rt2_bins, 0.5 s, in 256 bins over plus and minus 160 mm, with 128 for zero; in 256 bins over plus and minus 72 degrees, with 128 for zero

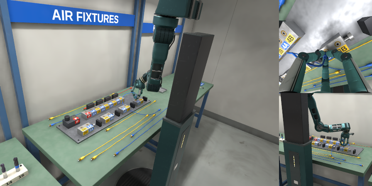R 358 -226 82, 5 16 -99, -94 -34 -10, 6, tips 0 -11 150, 9 5 150, -10 6 151. Base. Camera -393 875 730, 50 -76 -41, -80 -59 12

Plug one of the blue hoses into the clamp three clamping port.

0 128 128 125 128 128 128 197 128 128 128 128 128 128 128 128 128 128 128 128
